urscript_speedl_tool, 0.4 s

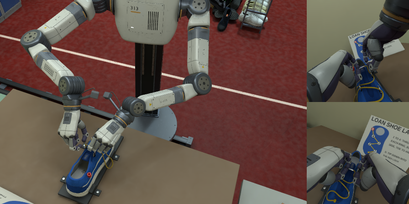R -222 937 587, 31 93 -21, -35 -9 -93, 4, tips 17 33 106, 18 61 108, 6 44 74, -10 40 66, -21 39 60. L -189 942 571, -55 77 -32, 29 54 79, 0, tips 18 -38 106, 19 -51 108, 7 -45 63, -10 -43 56, -22 -42 51. Base. Camera 1945, 3 76 65, 100 -4 0

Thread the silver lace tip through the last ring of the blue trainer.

speedl(in_tool([0.026, -0.001, 0.026, -0.04, -0.39, 0.09]), a=5) # right
rq_move(244) # right
set_thumb([0.000, 0.000, 0.000]) # right
set_index([0.000, 0.000, 0.000]) # right
set_middle([0.000, 0.000, 0.000]) # right
set_ring([0.000, 0.000, 0.000]) # right
set_little([0.000, 0.000, 0.000]) # right
speedl(in_tool([0.000, 0.000, 0.000, 0.00, 0.00, 0.00]), a=5) # left
rq_move(255) # left
set_thumb([0.000, 0.000, 0.000]) # left
set_index([0.000, 0.000, 0.000]) # left
set_middle([0.000, 0.000, 0.000]) # left
set_ring([0.000, 0.000, 0.000]) # left
set_little([0.000, 0.000, 0.000]) # left
set_base([0.000, 0.000, 0.000])
